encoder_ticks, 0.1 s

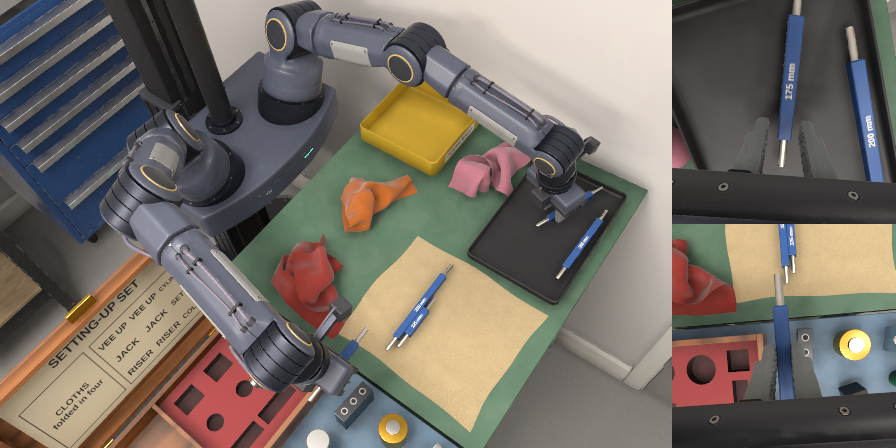R joints 22 47 17 46 -10 89 -100, 598 -335 171, 0 38 -93, 100 0 0, 13. L joints -8 77 -20 26 -13 75 74, 712 216 35, 8 20 -98, 93 -36 0, 28. Torso joints 525. Camera 889 -548 1091, -41 38 -83, 78 62 -10
2303,2584,2240,2572,1931,3056,905,13,1962,2919,1823,2347,1903,2903,2895,28,525

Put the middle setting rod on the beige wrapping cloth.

2303,2584,2240,2572,1931,3056,905,0,1965,2931,1823,2342,1904,2896,2897,28,525
